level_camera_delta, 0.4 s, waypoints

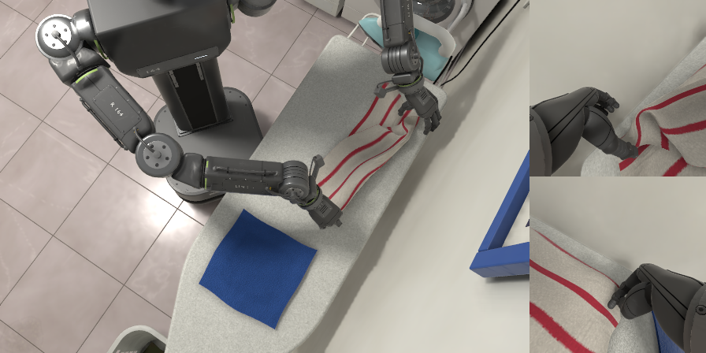R 157 1099 209, 11 99 11, 74 -1 -68, 0, tips 9 46 96, 16 28 99, 4 55 104, -9 35 100, -24 40 91. L 386 1070 443, 7 99 -11, -74 12 66, 69, tips 13 1 105, 18 -80 105, 3 -80 105, -11 -80 102, -23 -80 90. Camera 2003, -1 96 26, 100 1 0

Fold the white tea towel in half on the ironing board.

R500500500500500500500t509517487i498488491m500491496r500501500 L487499482482497473501t500501500i500500500m500499500r500500500l500498499
